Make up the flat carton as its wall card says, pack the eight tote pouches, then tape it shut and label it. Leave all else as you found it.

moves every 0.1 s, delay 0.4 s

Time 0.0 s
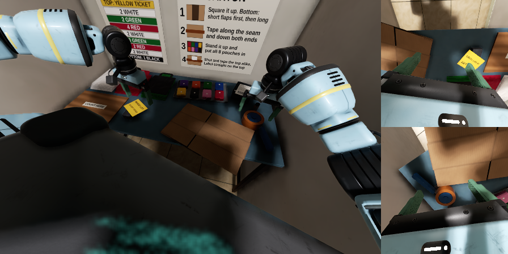C553 R566597339500600501412500548110e585561266 L445591355500600499412500548110e385521311 E528553

hold
R500494500e496499500 L500495500e501491498
R500483501501500499500e489493498 L500485500501500499500e504475495
R500472501502500499500e482483496 L500475500502500499500e506462492
R500470500e477476495 L500471500e508457492
R500477499e475475494 L499477500e510461493
R500488499e473476494 L500486500e511469496
R500499500499500500500e471477494 L500497500499500501500e513477499
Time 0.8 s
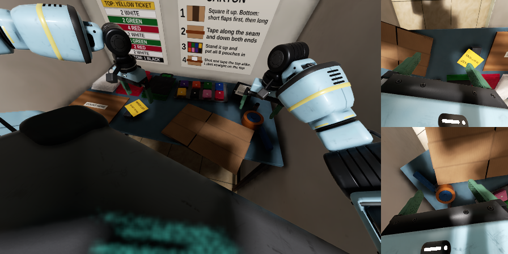C553 R568594342501600503412499548110e583562269 L447589358501600501412501548110e387516312 E528553

R499508499498500501500e480489497 L500504500498500501500
R499510499 L499506500
hold
hold
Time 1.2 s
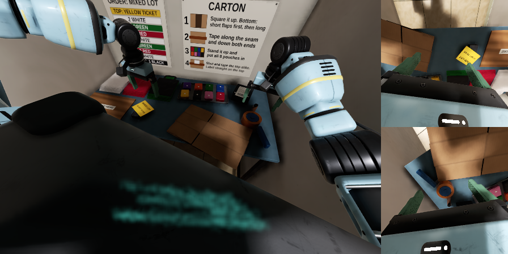C553 R574596352501600502412499548110e577560276 L452591368501600501412501548110e397511320 E528553

hold
E493496
E472484
E445469
